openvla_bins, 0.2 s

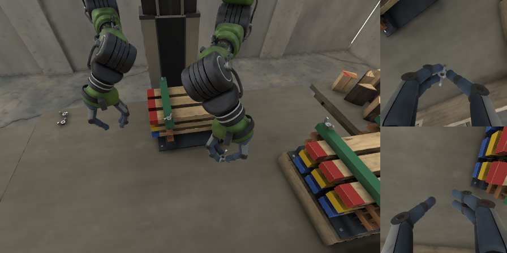R -246 -9 598, -2 65 76, 92 -29 28, 30, tips 0 -24 146, 12 23 147, -12 23 146. L 91 79 501, -2 66 75, 91 32 -26, 7, tips 0 13 145, 12 -11 147, -12 -12 146. Base. Camera 629, 3 -66 -75

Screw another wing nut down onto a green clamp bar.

113 131 130 127 146 149 60 128 128 128 128 128 128 128 128 128 128 128 128 128 128 128 0 128 128 128 128 128 128 128 128 128 128 128 128
